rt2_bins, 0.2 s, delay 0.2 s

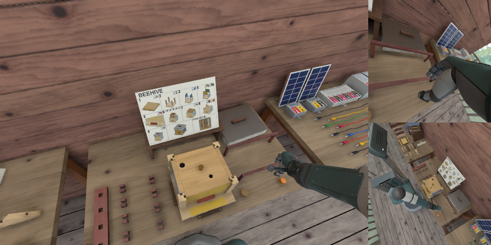R 444 355 193, 0 0 -100, 76 65 0, 46, tips 15 16 124, 21 77 125, 4 77 125. Base. Head 70 53. Camera -34 243 873, 21 57 -80, 94 -35 0

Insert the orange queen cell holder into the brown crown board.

0 155 118 106 127 127 118 131 128 128 128 128 128 128 128 128 128 128 128 128 128 128
